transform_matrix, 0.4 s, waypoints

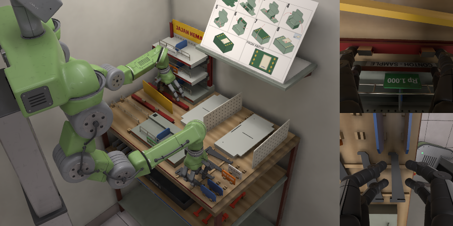R 435 -192 900, 0 0 -100, -97 -25 0, 30, tips 18 -23 147, 18 23 147, -18 24 147, -18 -23 147. L 645 373 896, 19 4 -98, -22 98 0, 126, tips 18 74 147, 18 -74 147, -18 -74 147, -18 74 147. Base. Camera -83 -1019 2062, 35 68 -64, 86 -50 -6
right matrix: 0.248 -0.969 -0.002 0.435 -0.969 -0.248 0.000 -0.192 -0.001 0.002 -1.000 0.900; gripper: 0.030; thumb: 0.018 -0.023 0.147; index: 0.018 0.023 0.147; middle: -0.018 0.024 0.147; ring: -0.018 -0.023 0.147
left matrix: -0.958 -0.218 0.187 0.645 -0.213 0.976 0.044 0.373 -0.192 0.002 -0.981 0.896; gripper: 0.126; thumb: 0.018 0.074 0.147; index: 0.018 -0.074 0.147; middle: -0.018 -0.074 0.147; ring: -0.018 0.074 0.147
base: 0.000 0.000 0.000

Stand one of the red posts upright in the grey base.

left matrix: -0.958 -0.218 0.186 0.645 -0.213 0.976 0.043 0.373 -0.191 0.002 -0.982 0.895; gripper: 0.108; thumb: 0.018 0.068 0.147; index: 0.018 -0.067 0.147; middle: -0.018 -0.065 0.147; ring: -0.018 0.066 0.147
